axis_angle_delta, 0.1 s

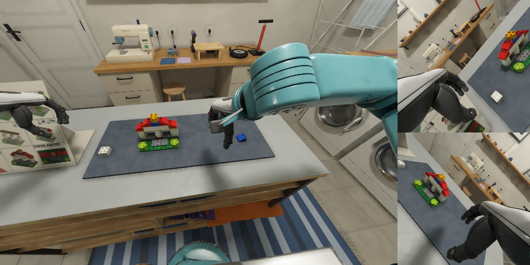R 412 -100 1040, 0 0 -100, 98 17 0, 72, tips 15 3 124, 24 91 125, 6 90 125. L 492 381 1042, 0 0 -100, -98 17 0, 42, tips 15 -19 124, 24 -75 125, 6 -75 125. Base. Head -7 47. Camera 165 -9 1317, 68 -8 -73, -12 -99 0

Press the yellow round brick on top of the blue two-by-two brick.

done
